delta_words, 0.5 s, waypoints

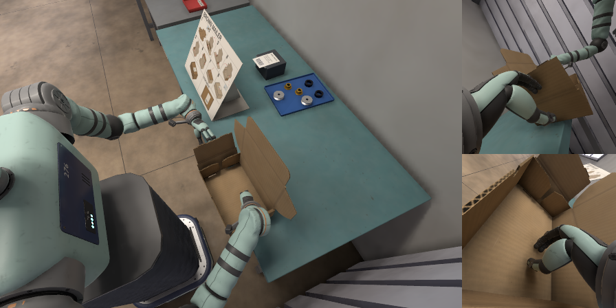R 34 794 240, 7 100 3, -13 -2 99, 24, tips 13 23 103, 18 58 104, 4 60 105. L -110 718 447, 28 65 -71, -60 69 39, 56, tips 13 -5 104, 18 -74 105, 3 -74 105. Base. Camera 1589, -2 87 50, 100 3 0

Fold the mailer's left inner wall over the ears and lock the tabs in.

R down 7 near 2 tipnear 1 open 5t500496501i500502501m500499500 L right 26 up 18 near 14 tipaway 16 cw 11 tipright 8 open 1t500500500i499499500m500500500 B500500500
